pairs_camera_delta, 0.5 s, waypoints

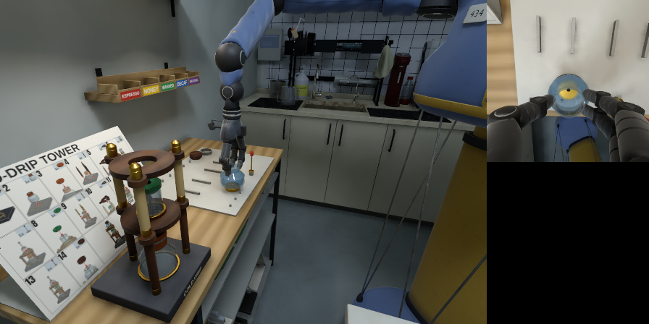R -40 16 927, -2 91 40, 36 -37 86, 47, tips 0 -35 176, 15 35 178, -15 34 178. Base. Camera 492, 1 -91 -40

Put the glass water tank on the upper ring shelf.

position x=+0 y=-39 z=-20 rotation rx=+0.7 ry=+0.2 rz=-0.4 grip=-15 thumb thumb_x=+0 thumb_y=+24 thumb_z=-8 index index_x=+0 index_y=-20 index_z=-5 middle middle_x=+0 middle_y=-20 middle_z=-5 | base forward=+0 left=+0 turn_left=+0.0
